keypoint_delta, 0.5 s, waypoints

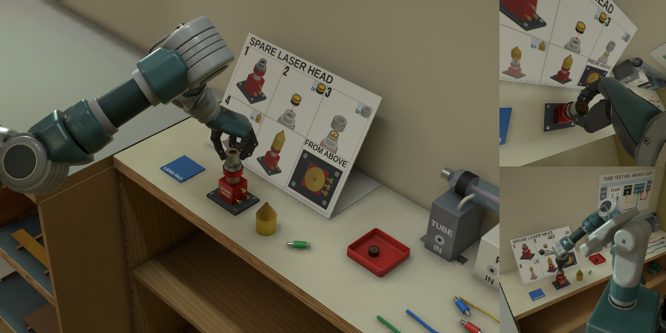R -26 1090 1528, 0 100 1, 97 0 24, 27, tips 15 26 124, 24 68 125, 6 68 125, -10 42 56, -22 42 51. Base. Camera 1222, 1 59 81, 100 -1 0

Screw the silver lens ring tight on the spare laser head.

R499499501500501489503501510t500497500i500503500m500502500r500499500l501499500 B500500500
